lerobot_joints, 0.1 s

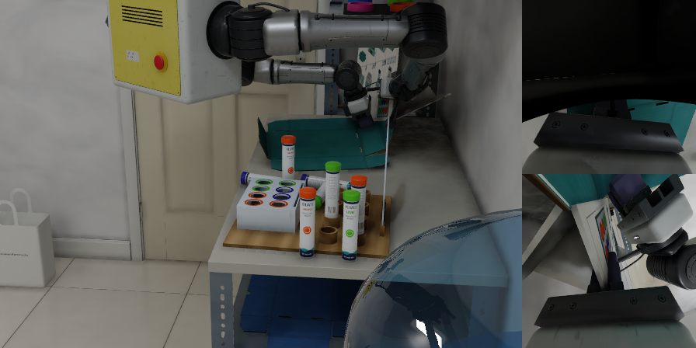R joints 96 51 -128 96 -128 -15 42, 610 -210 1042, 55 75 -36, -77 62 14, 3. L joints 61 -6 -73 58 47 -69 5, 606 -147 928, 29 -24 -92, -81 -58 -10, 3. Torso joints 419. Base. Camera -1097 -1389 1528, 67 66 -34, 70 -71 0
{"right_j1.pos": 95.6, "right_j2.pos": 50.6, "right_j3.pos": -127.6, "right_j4.pos": 96.1, "right_j5.pos": -127.7, "right_j6.pos": -14.9, "right_j7.pos": 41.9, "right_grip.pos": 3, "left_j1.pos": 60.6, "left_j2.pos": -6.4, "left_j3.pos": -72.6, "left_j4.pos": 57.7, "left_j5.pos": 46.6, "left_j6.pos": -69.2, "left_j7.pos": 5.3, "left_grip.pos": 4, "t1.pos": 419.3, "forward.pos": 0.0, "left.pos": 0.0, "turn_left.pos": 0.0}

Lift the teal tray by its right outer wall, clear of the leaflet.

{"right_j1.pos": 94.4, "right_j2.pos": 49.3, "right_j3.pos": -125.5, "right_j4.pos": 95.8, "right_j5.pos": -126.4, "right_j6.pos": -12.1, "right_j7.pos": 40.9, "right_grip.pos": 0, "left_j1.pos": 59.8, "left_j2.pos": -7.6, "left_j3.pos": -72.6, "left_j4.pos": 57.3, "left_j5.pos": 48.8, "left_j6.pos": -68.8, "left_j7.pos": 3.0, "left_grip.pos": 7, "t1.pos": 418.8, "forward.pos": 0.0, "left.pos": 0.0, "turn_left.pos": 0.0}
